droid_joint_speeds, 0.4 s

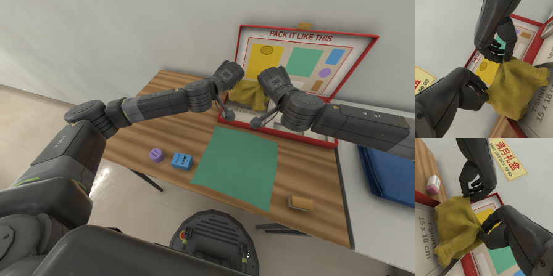R joints 95 39 -95 113 4 -56 59, 621 -68 130, 74 -6 -67, 56 60 57, 0, tips 16 44 122, 18 58 126, 5 57 125, -13 51 122, -28 52 109. L joints 79 36 -76 109 4 -49 49, 634 41 129, 74 -6 -67, -52 58 -63, 0, tips 15 -46 121, 20 -60 126, 4 -55 124, -12 -52 122, -28 -54 109. Torso joints 185. Base. Camera 148 19 455, 53 16 -83, 24 -97 -4

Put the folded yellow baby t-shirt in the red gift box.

[-0.07, 0.03, 0.01, 0.17, -0.08, -0.14, 0.02, 1.00, 0.000, 0.000, 0.000, 0.000, 0.000, 0.000, 0.000, 0.000, 0.000, 0.000, 0.000, 0.000, 0.000, 0.000, 0.000, -0.09, 0.06, 0.02, 0.19, -0.08, -0.11, 0.03, 1.00, 0.000, 0.000, 0.000, 0.000, 0.000, 0.000, 0.000, 0.000, 0.000, 0.000, 0.000, 0.000, 0.000, 0.000, 0.000, 0.000, 0.000, 0.000, 0.000]
